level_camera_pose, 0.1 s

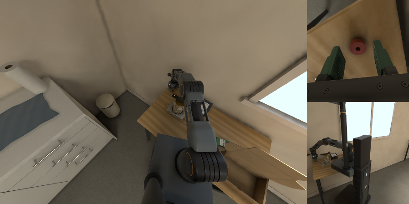R 183 747 618, 0 100 0, 82 0 57, 52. Base. Head 13 58. Camera 782, 0 85 53, 100 0 0
R546687404500600500582500557052 B500500500 E500500

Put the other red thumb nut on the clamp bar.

R546690404500600500582500557040
